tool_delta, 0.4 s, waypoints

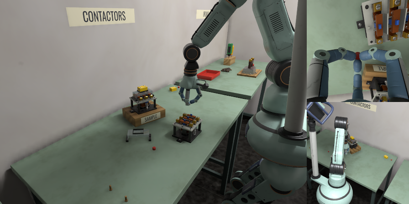R 163 399 866, 0 100 1, -99 0 -17, 9, tips 0 -13 131, 11 6 132, -10 5 132. Base. Camera 512, -1 41 91, 100 3 0

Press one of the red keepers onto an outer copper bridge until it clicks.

R591548486500501477491t500505496i493496495m506495495
